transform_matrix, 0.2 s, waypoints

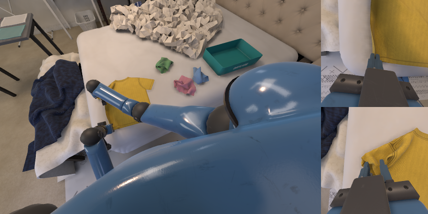R 696 149 34, 48 11 -87, 23 -97 0, 31. L 419 163 36, 47 -9 -88, -20 -98 0, 3. Base. Camera 88 -29 691, 42 -22 -88, -45 -89 0
right matrix: 0.847 0.227 0.481 0.696 0.198 -0.974 0.111 0.149 0.493 0.001 -0.870 0.034; gripper: 0.031
left matrix: 0.861 -0.204 0.467 0.419 -0.181 -0.979 -0.094 0.163 0.476 -0.004 -0.879 0.036; gripper: 0.003
base: 0.000 0.000 0.000

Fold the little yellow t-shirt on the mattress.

right matrix: 0.847 0.228 0.481 0.696 0.198 -0.974 0.112 0.149 0.494 0.001 -0.869 0.028; gripper: 0.029
left matrix: 0.855 -0.202 0.478 0.419 -0.177 -0.979 -0.097 0.163 0.488 -0.002 -0.873 0.037; gripper: 0.004
base: -0.001 0.000 0.000
